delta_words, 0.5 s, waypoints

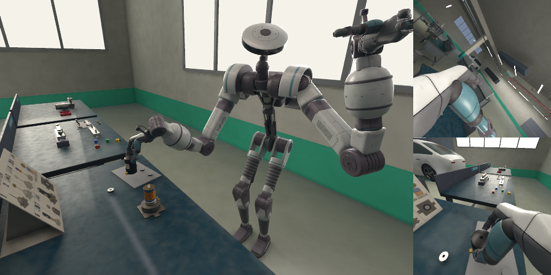R -419 527 1066, -35 88 -31, -64 1 77, 34, tips 21 20 153, 22 93 154, 9 55 82. L 407 -73 602, -89 2 -46, -46 13 88, 119, tips 21 13 152, 30 -130 154, 6 -130 154. Base. Camera 667, 0 35 94, 100 0 0

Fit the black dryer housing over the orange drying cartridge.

R right 11 up 14 near 30 ccw 22 close 15t501520496i503480496m500501497 L up 1 away 1 B500500500
